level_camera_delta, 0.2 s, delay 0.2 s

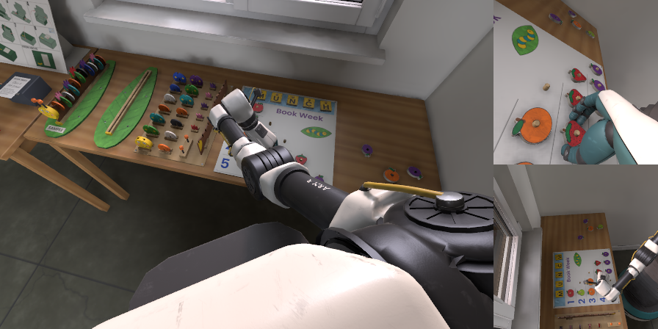R 66 716 464, -1 100 0, 86 1 -52, 39, tips 15 18 125, 24 72 125, 5 73 125, -10 43 56, -22 42 51. Base. Camera 1497, 0 87 49, 100 0 0

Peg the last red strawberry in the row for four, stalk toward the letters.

R500499500500500500509t500496500i499505500m501508500r500497508l500498506 B500500500
